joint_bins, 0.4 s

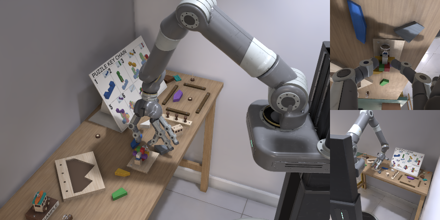R joints 10 47 -20 110 -113 -48 -39, 539 -152 84, 11 28 -95, -94 35 0, 28, tips 0 -27 176, 30 123 158, 0 24 178, -30 124 158. Torso joints 871. Base. Camera 408 1078 1164, 3 -80 -60, -100 -4 0

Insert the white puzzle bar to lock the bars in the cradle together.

127 105 114 133 114 107 144 47 128 128 128 128 128 128 128 128 128 128 128 128 128 128 128 128
